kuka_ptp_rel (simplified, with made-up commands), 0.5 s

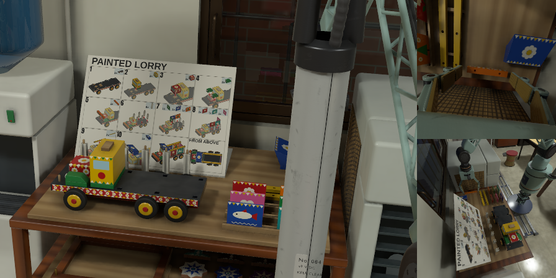R joints -10 48 88 1 44 100, 887 148 55, 0 1 -100, 100 -1 0, 144. Torso joints 154. Camera -606 243 756, 91 12 -40, 15 -99 4

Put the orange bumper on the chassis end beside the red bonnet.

PTP_REL {A1 -0.19, A2 0.95, A3 0.18, A4 -0.47, A5 -1.53, A6 0.10}
